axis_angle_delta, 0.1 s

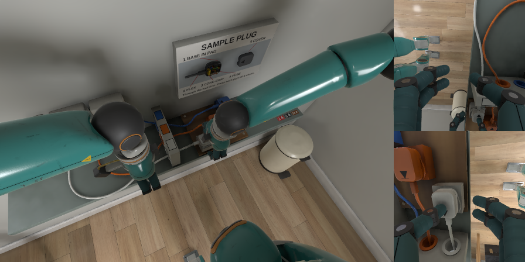R 433 -66 66, 21 1 -98, -98 -5 -21, 40, tips 0 -29 145, 12 28 147, -12 28 147. L 375 138 152, -1 0 -100, 100 5 -1, 30, tips 0 24 146, 12 -23 146, -12 -23 146. Base. Camera 212 94 633, 43 -21 -88, -35 -93 5

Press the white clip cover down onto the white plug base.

right position: -0.1 -0.1 0.7; rotation: -0.11 0.99 0.13 2.7; gripper: 4.1; thumb: 0.0 -0.1 0.2; index: 0.0 0.0 0.0; middle: 0.0 0.0 0.0
left position: 0.2 0.0 0.2; rotation: -0.16 -0.99 -0.01 0.1; gripper: 3.0; thumb: 0.0 0.0 0.0; index: 0.0 0.0 0.0; middle: 0.0 0.0 0.0
base: 0.0 0.0 0.0
